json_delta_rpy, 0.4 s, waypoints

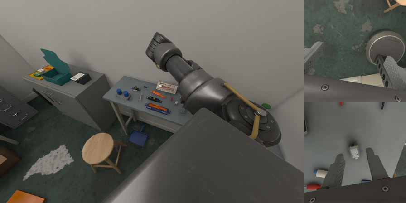R 290 -514 895, 0 0 -100, -70 71 0, 39. L 372 522 1172, 0 0 -100, 0 -100 0, 110. Base. Head -41 49. Camera 109 -51 1485, 50 -43 -75, -65 -76 0

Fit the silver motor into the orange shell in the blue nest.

{"right": {"position": {"x": 3.7, "y": 0.5, "z": -24.6}, "rotation": {"roll": 0.2, "pitch": 0.2, "yaw": 0.8}}, "left": {"position": {"x": 0.2, "y": 0.1, "z": -0.4}}, "head": {"pan": 0.1, "tilt": 0.0}}
